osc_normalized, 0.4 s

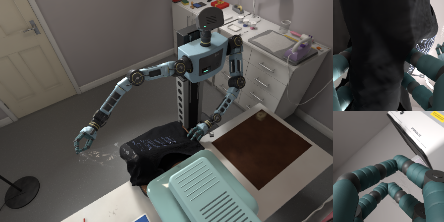R 214 -962 1064, 59 -81 -8, 47 42 -78, 0, tips 16 4 128, 19 12 134, -19 4 132, -19 -5 132. L 354 -336 808, 8 -98 -18, 1 -18 98, 38, tips 18 19 130, 19 -35 131, -19 -35 131, -19 20 131. Camera 995 -825 1991, -59 31 -74, 53 85 -7

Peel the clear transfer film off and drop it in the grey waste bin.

[0.342, 0.001, -0.027, -0.047, 0.106, -0.106, 1.00, 0.000, 0.000, 0.000, 0.000, 0.000, 0.000, 0.000, 0.000, 0.000, 0.000, 0.000, 0.000, 0.000, 0.000, 0.000, 0.000, 0.000, 0.000, 0.58, 0.000, 0.000, 0.000, 0.000, 0.000, 0.000, 0.000, 0.000, 0.000, 0.000, 0.000, 0.000]
